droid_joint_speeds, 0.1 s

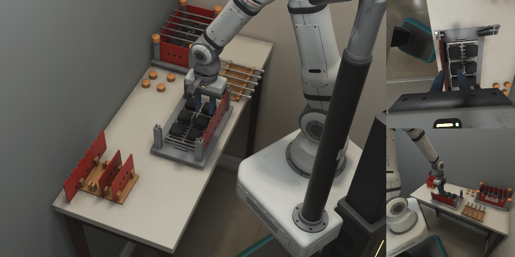R joints -25 14 136 0 29 -98, 377 146 149, 1 0 -100, 84 54 1, 31. Torso joints 545. Base. Camera -520 819 1271, 56 -39 -73, -57 -82 0

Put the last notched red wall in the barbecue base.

[-0.45, 0.21, -0.40, 0.00, 0.14, 0.45, 0.72, 0.000, 0.000, 0.000, 0.00]
